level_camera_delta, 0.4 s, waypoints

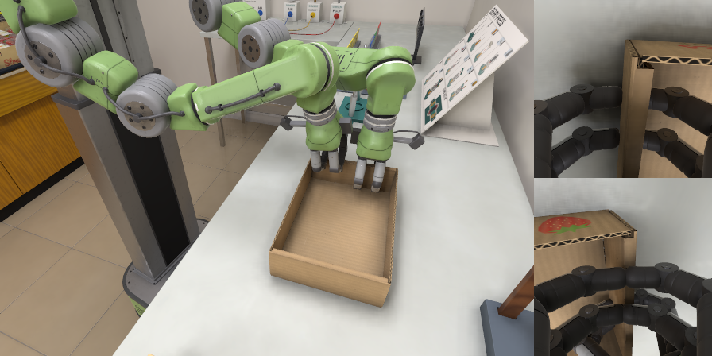R 135 409 570, 29 92 26, 31 -35 88, 0, tips 18 -3 125, 18 8 126, -18 5 130, -18 -5 130. L 211 459 550, 0 100 -1, -31 -1 -95, 5, tips 19 14 130, 18 -7 130, -18 -9 128, -18 13 129. Base. Camera 1319, -2 62 78, 100 3 0

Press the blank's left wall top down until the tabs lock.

R494509500499500502500t500507498i500478492m500481487r500520486 L501503500500500500495t500499499i500502499m500500501r500499499 B500500500
